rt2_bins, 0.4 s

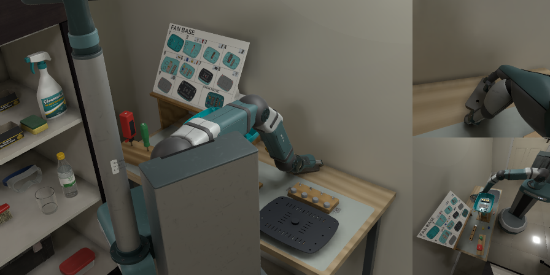R 395 -630 16, 58 -15 -80, -22 -97 2, 73, tips 14 -2 124, 21 42 64, 4 130 119. Base. Camera -877 330 1194, 77 -34 -54, -45 -89 -7

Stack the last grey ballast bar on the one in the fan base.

0 128 128 128 128 128 128 88 128 132 128 128 128 128 127 114 134 128 128 128
